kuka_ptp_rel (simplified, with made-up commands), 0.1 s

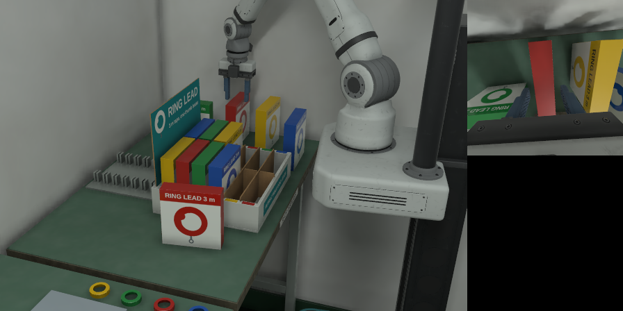R joints 39 35 107 0 38 58, 463 -329 156, 0 -1 -100, -99 11 0, 54. Torso joints 579. Base. Camera 98 1380 772, 19 -88 -43, -98 -22 1

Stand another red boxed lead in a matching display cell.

PTP_REL {A1 0.07, A2 0.44, A3 0.16, A4 0.00, A5 -0.62, A6 -0.07}
